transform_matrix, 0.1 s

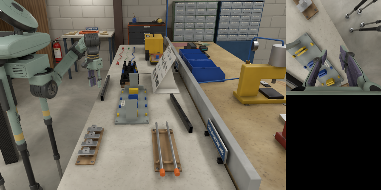R 519 50 193, 0 -1 -100, -92 40 0, 38. Base. Camera 963 -1055 643, -14 90 -41, 99 15 -1
matrix: -0.400 -0.916 -0.001 0.519 -0.916 0.400 -0.005 0.050 0.005 -0.001 -1.000 0.193; gripper: 0.038
base: 0.000 0.000 0.000

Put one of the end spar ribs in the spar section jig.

matrix: -0.109 -0.994 0.001 0.522 -0.994 0.109 -0.005 0.100 0.005 -0.002 -1.000 0.202; gripper: 0.022
